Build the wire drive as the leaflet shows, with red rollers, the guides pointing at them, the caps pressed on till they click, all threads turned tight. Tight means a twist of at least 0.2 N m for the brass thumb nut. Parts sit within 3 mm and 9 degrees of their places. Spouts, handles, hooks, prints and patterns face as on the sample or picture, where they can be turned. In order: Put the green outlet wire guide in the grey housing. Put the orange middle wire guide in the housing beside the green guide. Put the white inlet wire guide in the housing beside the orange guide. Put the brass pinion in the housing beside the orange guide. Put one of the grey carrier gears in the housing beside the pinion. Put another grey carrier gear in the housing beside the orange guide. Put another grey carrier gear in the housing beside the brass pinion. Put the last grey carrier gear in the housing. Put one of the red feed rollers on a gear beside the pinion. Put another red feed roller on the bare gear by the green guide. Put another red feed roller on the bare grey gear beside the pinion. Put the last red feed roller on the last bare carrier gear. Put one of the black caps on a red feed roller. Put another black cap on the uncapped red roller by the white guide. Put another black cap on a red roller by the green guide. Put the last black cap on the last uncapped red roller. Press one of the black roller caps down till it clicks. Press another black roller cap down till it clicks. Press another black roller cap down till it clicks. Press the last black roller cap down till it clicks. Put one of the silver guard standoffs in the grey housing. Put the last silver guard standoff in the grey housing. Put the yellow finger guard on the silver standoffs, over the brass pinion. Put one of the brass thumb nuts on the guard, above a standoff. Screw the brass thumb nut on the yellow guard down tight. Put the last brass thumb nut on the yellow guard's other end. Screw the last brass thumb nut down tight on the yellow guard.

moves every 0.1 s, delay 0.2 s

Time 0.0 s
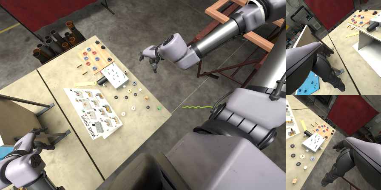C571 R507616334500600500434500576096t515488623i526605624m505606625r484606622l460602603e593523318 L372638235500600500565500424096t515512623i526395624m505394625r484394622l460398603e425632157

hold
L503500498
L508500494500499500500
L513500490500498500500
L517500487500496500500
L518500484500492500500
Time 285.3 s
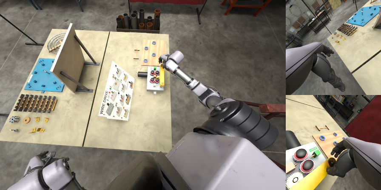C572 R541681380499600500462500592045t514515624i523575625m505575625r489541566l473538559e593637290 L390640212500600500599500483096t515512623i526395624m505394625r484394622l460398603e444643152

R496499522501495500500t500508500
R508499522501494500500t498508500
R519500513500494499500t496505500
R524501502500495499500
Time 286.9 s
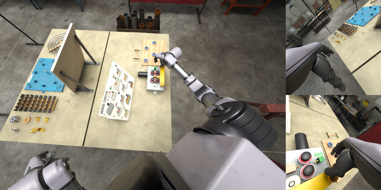C572 R534681385500600499437500578044t521516625i523575625m505575625r489541566l473538559e588634297 L389640212500600500599500483096t515512623i526395624m505394625r484394622l460398603e444643152

R523501495500495500500t495499499
R517502484500495500500t496494500
R507502477500495500500t498491501
R499501475499495500500t500491501
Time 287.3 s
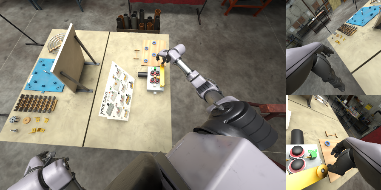C572 R542681387500600500431500572033t514527623i523575625m505575625r489541566l473538559e598630297 L390640212500600500599500483096t515512623i526395624m505394625r484394622l460398603e444643152

R488501479499495500500t504493501
R482500487500495500500t505497501
R479500498500495500500t504499501
R480500506500495500500t503502500
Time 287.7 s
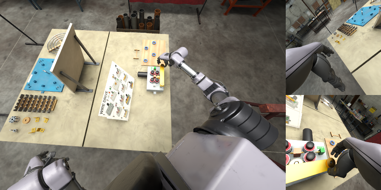C572 R540681379500600500426500567045t513515624i523575625m505575625r489541566l473538559e600630294 L390640212500600500599500483096t515512623i526395624m505394625r484394622l460398603e444643152

R484500513500495501500t501504500
R490499518500494500500t500505499
R500499521500494500500t498506499
R510499520500495500500
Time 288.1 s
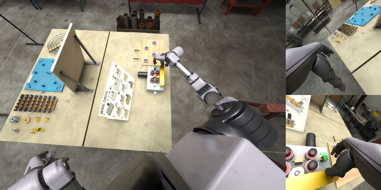C572 R533682381499600499421500561045t518515625i523575625m505575625r489541566l473538559e590633298 L389640212500600500599500483096t515512623i526395624m505394625r484394622l460398603e444643152

R519500511500495500500t496501500
R522501501500495500500
R520502492500495500500t499497501
R516502485500495500500t500496501
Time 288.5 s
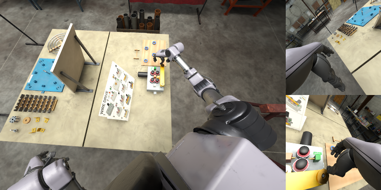C572 R537681388499600499416500555038t515522624i523575625m505575625r489541566l473538559e592629302 L390640212500600500599500483096t515512623i526395624m505394625r484394622l460398603e444643152

R509501480500495500500t501495501
R501501478500495500500t502495500
R493501481500495500500t503497500
R488500485500495500500t503499500
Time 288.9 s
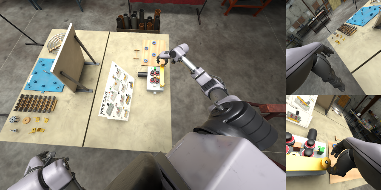C572 R542681382500600500413500549042t512518625i523575625m505575625r489541566l473538559e601626299 L390640212500600500599500483096t515512623i526395624m505394625r484394622l460398603e444643152

R485500491499495500500t502501500
R484500497499495500500t501502500
R483500501500495500500t500502500
R485500505500495500500t499502500
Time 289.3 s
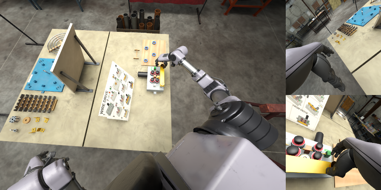C572 R537682376500600499409500542044t516516624i523575625m505575625r489541566l473538559e599629298 L390640212500600500599500483096t515512623i526395624m505394625r484394622l460398603e444643152

R487500510500495500500t499503500
R490499515500495500500t499502500
R497499518500494500500t498502500
R504500518500494500500
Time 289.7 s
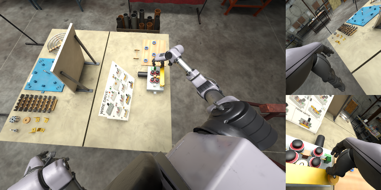C572 R531682379500600499406500535042t517518625i523575625m505575625r489541566l473538559e590631301 L390640212500600500599500483096t515512623i526395624m505394625r484394622l460398603e444643152

R510500514501495500500
R514500509500495500500t499499500
R517500503500495500500t500498500
R518500498500495500500
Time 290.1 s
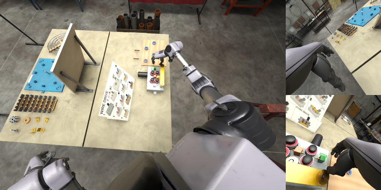C572 R533682385500600500404500528040t515520625i523575625m505575625r489541566l473538559e586628306 L390640212500600500599500483096t515512623i526395624m505394625r484394622l460398603e444643152

R516501491500495500500
R513501487500495500500
R511502483500495500500t501499500
R510503481500496500500
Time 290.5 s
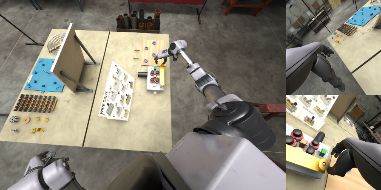C572 R540682384500600500402500520041t514519624i523575625m505575625r489541566l473538559e593625306 L390640212500600500599500483096t515512623i526395624m505394625r484394622l460398603e444643152

R505502487500497500500t502500500
hold
hold
hold
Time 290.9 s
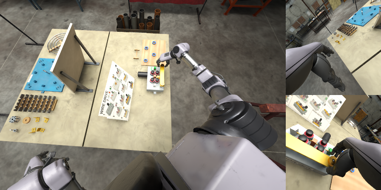C572 R543682378500600500401500515042t515518624i523575625m505575625r489541566l473538559e599624303 L390640212500600500599500483096t515512623i526395624m505394625r484394622l460398603e444643152

Rt499500500
hold
R499499501
R497498502
R494497499
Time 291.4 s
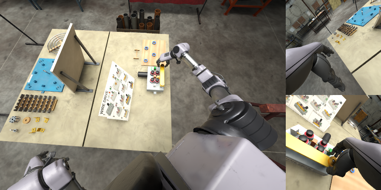C572 R543682378500600500401500515042t515518624i523575625m505575625r489541566l473538559e599624303 L390640212500600500599500483096t515512623i526395624m505394625r484394622l460398603e444643152

R491498493
R489500489
R486500490t501502500
R483500495
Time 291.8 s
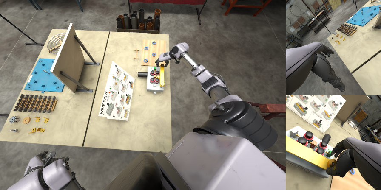C572 R540681376500600500401500515044t514516625i523575625m505575625r489541566l473538559e598625302 L390640212500600500599500483096t515512623i526395624m505394625r484394622l460398603e444643152

R482500500t501505499
R483500505t500506499
R486499511500500500500
R491499516t499504500
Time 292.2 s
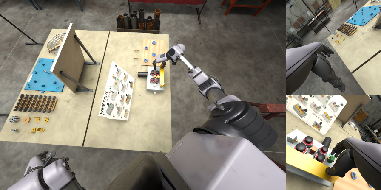C572 R533682375500600500401500515042t516518624i523575625m505575625r489541566l473538559e593629302 L390640212500600500599500483096t515512623i526395624m505394625r484394622l460398603e444643152

R497500519t498502500
R505500518t498499500
R511500514t499497500
R515500510
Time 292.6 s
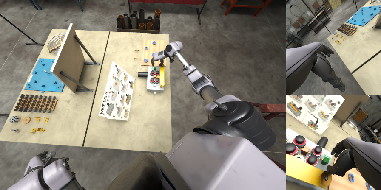C572 R531682382500600499401500515038t515522624i523575625m505575625r489541566l473538559e585628306 L390640212500600500599500483096t515512623i526395624m505394625r484394622l460398603e444643152

R518501504t500496501
R518501497t500495501
R515501491t500495501
R511501487
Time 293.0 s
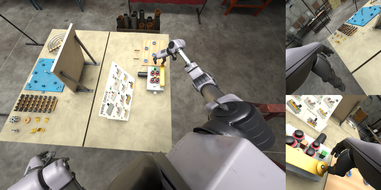C572 R538682384500600500401500515040t514520624i523575625m505575625r489541566l473538559e588626308 L390640212500600500599500483096t515512623i526395624m505394625r484394622l460398603e444643152

R506501484t502497500
R501500483
R496500485t503501500
R492500488
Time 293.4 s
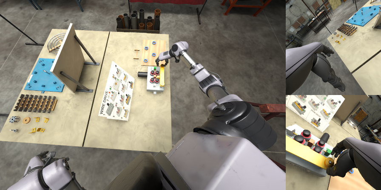C572 R541682378500600500401500515045t514515625i523575625m505575625r489541566l473538559e597625304 L390640212500600500599500483096t515512623i526395624m505394625r484394622l460398603e444643152

R488500491t501503500
R485500495
R483500500t499503499
R483500506t499503499
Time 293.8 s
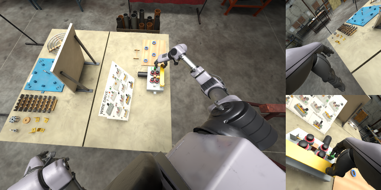C572 R537682374500600500401500515044t516516625i523575625m505575625r489541566l473538559e597627302 L390640212500600500599500483096t515512623i526395624m505394625r484394622l460398603e444643152

R486500511t499504499
R491499516t498503500
R497499519t497502500
R505500519
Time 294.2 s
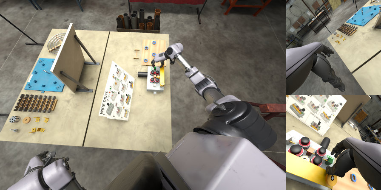C572 R531682378500600499401500515040t517520624i523575625m505575625r489541566l473538559e588629304 L389640212500600500599500483096t515512623i526395624m505394625r484394622l460398603e444643152

R511501515t497498500
R516501509
R518500503t499497501
R517500497t500496501
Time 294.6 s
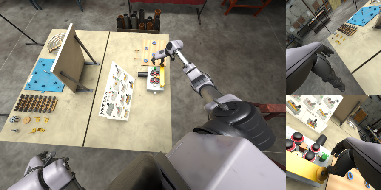C572 R534682384500600499401500515039t514521624i523575625m505575625r489541566l473538559e585627308 L390640212500600500599500483096t515512623i526395624m505394625r484394622l460398603e444643152

R515500492t501496501
R511500487t502497500
R507501484
R501501484t503499500
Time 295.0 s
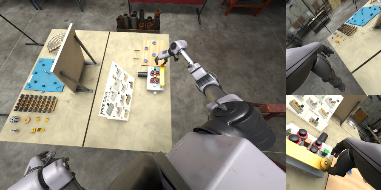C572 R541682382500600500401500515042t512518625i523575625m505575625r489541566l473538559e593625306 L390640212500600500599500483096t515512623i526395624m505394625r484394622l460398603e444643152

R496501485t503501500
R491500488t503501500
R487499491t502503500
R484500495t501503500
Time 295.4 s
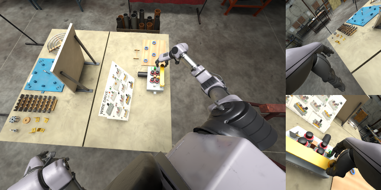C572 R540682376500600500401500515044t516516625i523575625m505575625r489541566l473538559e598626302 L390640212500600500599500483096t515512623i526395624m505394625r484394622l460398603e444643152

R483500500t500504500
R484500505
R486499511
R491499515t498502499
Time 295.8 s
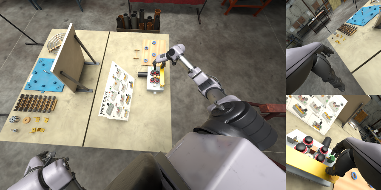C572 R533682375500600499401500515042t517518625i523575625m505575625r489541566l473538559e592629302 L390640212500600500599500483096t515512623i526395624m505394625r484394622l460398603e444643152

R498500518
R505500518t498499500
R511500516
R516500510t498496500
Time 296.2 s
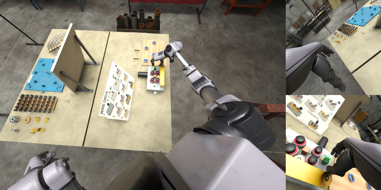C572 R531682382500600499401500515038t516522624i523575625m505575625r489541566l473538559e585628306 L389640212500600500599500483096t515512623i526395624m505394625r484394622l460398603e444643152

R518501503t498496500
R518501496t499495500
R515501491t500496501
R512500487t501496501
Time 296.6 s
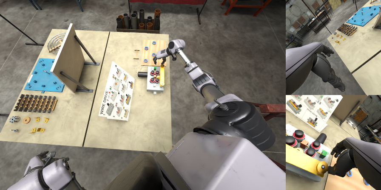C572 R538682384500600500401500515040t513520624i523575625m505575625r489541566l473538559e588626307 L390640212500600500599500483096t515512623i526395624m505394625r484394622l460398603e444643152

R508501484t502497501
R506501486t503499500
R506502492t502501500
R505502498t501502500
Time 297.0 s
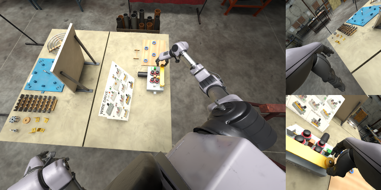C572 R542682378500600500401500515044t514516625i523575625m505575625r489541566l473538559e597625304 L390640212500600500599500483096t515512623i526395624m505394625r484394622l460398603e444643152

Rt500502500
hold
hold
Rt500502500i500498500m500498500
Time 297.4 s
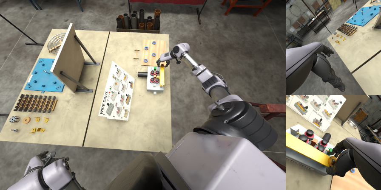C572 R543683378500600500401500515042t515518625i523575625m505575625r489541566l473538559e599624303 L390640212500600500599500483096t515512623i526395624m505394625r484394622l460398603e444643152

Rt500506500i500495500m500495500
Rm500495500
Rt500505500i500495500m500495500
Rt500505500i500495500m500495500
Rt500505500i500495500m500495500
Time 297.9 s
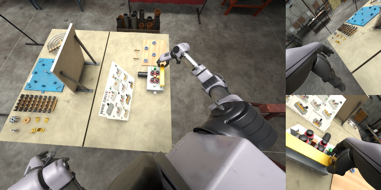C572 R543683378500600500401500515031t515523625i523570625m505570625r489541566l473538559e599624303 L390640212500600500599500483096t515512623i526395624m505394625r484394622l460398603e444643152

Rt500500499i500495500m500495500
Ri500495500m500500499
Rt501518495i500494498m500493497r500500499l500500499
Rt503534488i499487495m500487494r500500497l500500497
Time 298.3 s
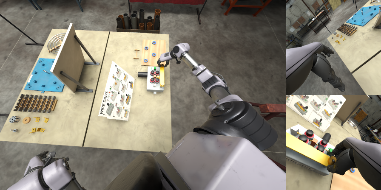C572 R543683378500600500401500515027t515523624i522565626m505566626r489541566l473538559e598624303 L389640212500600500599500483096t515512623i526395624m505394625r484394622l460398603e444643152

R500500500500502500500t505544481i498481492m500481492
R500500500500512500500t505541481r500500497l500500498
R500500501500522500500m500481491r500500497l500500498
R499500501500528500500l500500498
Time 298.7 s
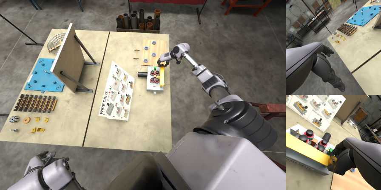C572 R543683378500600499402500522022t515527624i522564625m505565625r489541563l473538556e600624302 L390640212500600500599500483096t515512623i526395624m505394625r484394622l460398603e444643152

R499500501500529500500r500500497l500500498
R499499501500529500500
R499499501501529500500r500501497l500501498
R500500501501529500500
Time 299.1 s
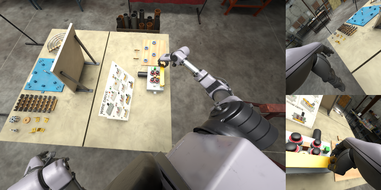C572 R543683378500600499419501559022t513528624i522564625m505566625r488541559l473538554e604627296 L390640212500600500599500483096t515512623i526395624m505394625r484394622l460398603e444643152

R500500502500529500500
R500500502500529500500m500480491r500501499l500501498
R500499502501527500500
R500499501501518500500
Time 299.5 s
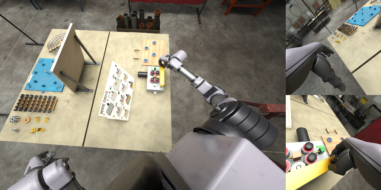C572 R543683378500600499450501586022t513528624i522564625m505566625r488542557l473539552e601633290 L390640212500600500599500483096t515512623i526395624m505394625r484394622l460398603e444643152

hold
Rt510540482r500501499l500501500
hold
Rt508531488i499485495m500484493
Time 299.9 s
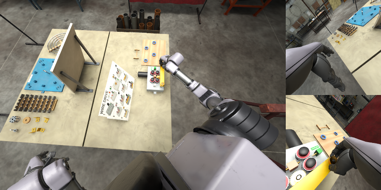C572 R543683378499600500464500593022t511528624i522564625m505566625r488543556l472540551e598636287 L390640212500600500599500483096t515512623i526395624m505394625r484394622l460398603e444643152

Rt502511497i500495498m500494498r500499501
Rt499500500i500501500m500501500l500499500
Rt499500500
R501500501t500500499i500501500
Ri500501500m500501500
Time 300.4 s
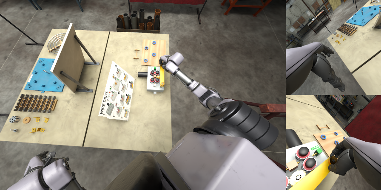C572 R543682378499600500464500593026t511526624i522565625m505568625r488542556l472540551e598636287 L390640212500600500599500483096t515512623i526395624m505394625r484394622l460398603e444643152

Rt500499499i500503500m500503500
Rt501494500i501507500m500506500r500499503l500499502
Rt503494500i501507500r500499505l500499504
Rt503496501i500504500m500502500r500499505l501498505
R500500500500497500500t502500501r500499505l500499505
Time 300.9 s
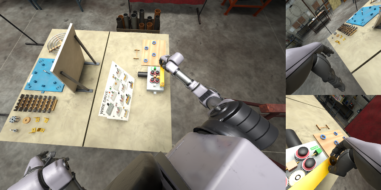C572 R543682378500600500464500593035t512521624i523571625m505572625r488542558l473539552e598636287 L390640212500600500599500483096t515512623i526395624m505394625r484394622l460398603e444643152

R500500500500480500500r500499504l500499504
R500500499500463500500t501502500r500499503l500500503
R502500499500454500500r500500502
R501500499499452500500
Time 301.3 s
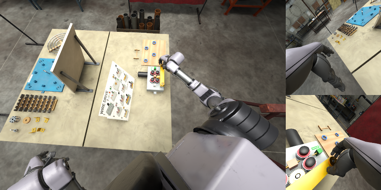C572 R543682378500600500447500585038t515520624i523573625m505573625r489540565l473537558e602631291 L389640212500600500599500483096t515512623i526395624m505394625r484394622l460398603e444643152

R500499500500452500500
R499498500500455501500
R499498500500471501500
R499499500500488501500
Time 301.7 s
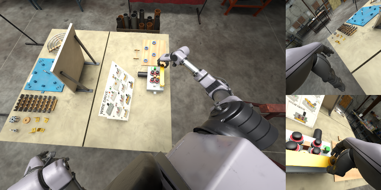C572 R543682378501600500406501533037t515521624i523573625m505573625r489540566l473537559e601624301 L390640212500600500599500483096t515512623i526395624m505394625r484394622l460398603e444643152

R500500499
hold
R500500500t500501500i500499500m500498500
Rt500504500i500496500m500495500
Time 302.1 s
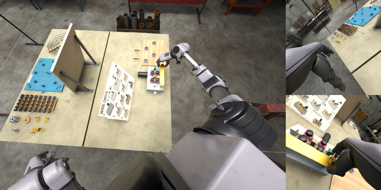C572 R543682378500600500401500515037t515521624i523573625m505573625r489540566l473537559e599624303 L390640212500600500599500483096t515512623i526395624m505394625r484394622l460398603e444643152

Rm500495500
Rt500504500i500496500m500495500
Rt500499500i500496500m500495500
Ri500496500m500495500
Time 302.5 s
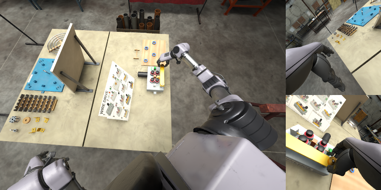C572 R543682378500600500401500515030t515524624i522569625m505568625r489540566l473537559e599624303 L390640212500600500599500483096t515512623i526395624m505394625r484394622l460398603e444643152

Ri500496500m500499500
Ri500496500
Ri500496500
Rt500502500i500501500m500498499
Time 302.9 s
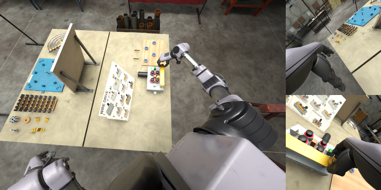C572 R543682378500600500401500515028t515522624i522564625m505566626r489540566l473537559e599624303 L390640212500600500599500483096t515512623i526395624m505394625r484394622l460398603e444643152

Rt501516497i500494498m500492497r500500499l500500499
Rt502525493i499489496m500488495r500500497l500500497
R500500500500502500500t502527491i499487495m500486494
R500500500500511500500t503528490i499486495m500485494r500500497l500500497
R500500501500522500500r500500497l500500498
R500500501500528500500l500500498
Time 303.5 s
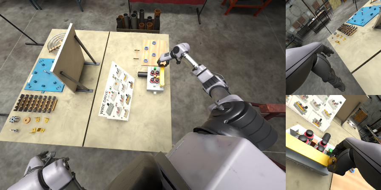C572 R543682378500600500402500518023t515526624i522563625m505564625r489540563l473537557e600624302 L390640212500600500599500483096t515512623i526395624m505394625r484394622l460398603e444643152

R500500501500529500500r500500497l500500498
R500500501500529500500
R500499501500529500500t505530489i499486495m500484493r500501497l500501498
R500499501500530500500t506534486i499484494m500482491
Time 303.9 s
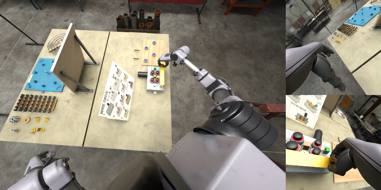C572 R543682378500600500416500554023t514526624i522563625m505564625r489540560l473538554e604627296 L390640212500600500599500483096t515512623i526395624m505394625r484394622l460398603e444643152

R501500502500529500500t508537484i499482493m500480490r500501498
R501500502501529500500t509538483i498481493m500479490r500501498l500501499
R501499502501527500500r500501499
R502499501500519500500i499482493r500501499l500501499
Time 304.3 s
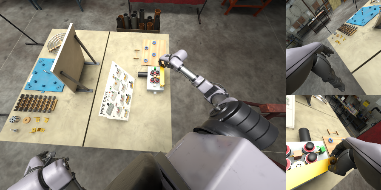C572 R543682378499600499445500583022t512526624i522563624m505564625r488542557l473538552e601633290 L389640212500600500599500483096t515512623i526395624m505394625r484394622l460398603e444643152

hold
R502499501500502499500t513538483l500501499
hold
hold
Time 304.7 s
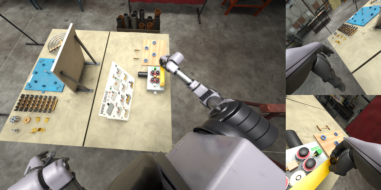C572 R543682378499600500463500593022t510526624i522562625m505565625r488543556l472540551e598636288 L390640212500600500599500483096t515512623i526395624m505394625r484394622l460398603e444643152

Rt510530490i499487495m500484493
Rt503511498i500495499m500494498
Rt499500500i500501500m500501500
Rt500500499
Rt501500500i500501500
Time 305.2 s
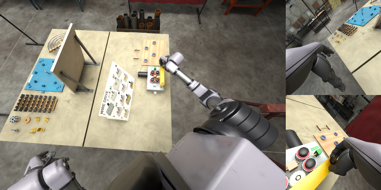C572 R543682378499600500463500593025t510525624i522563625m505566626r488543556l472540551e598636288 L389640212500600500599500483096t515512623i526395624m505394625r484394622l460398603e444643152

R502500501t501500500m500500499
Rt501498500i500502500m500502500
Rt502495500i501506500m500506500r500499503l500499503
Rt503495500i501509500m500506500r500499505l501498505
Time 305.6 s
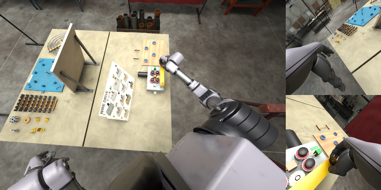C572 R543682379500600500464500593028t510523624i522566625m505567625r488543556l472540551e598636288 L390640212500600500599500483096t515512623i526395624m505394625r484394622l460398603e444643152

Rt503498500i501506500r500499505l501498506
R500500500500497500500t502501500i500502500r500499506l500499505
R500500499500481500500r500499505
R500500499500463500500t501501500r500499504l500500502
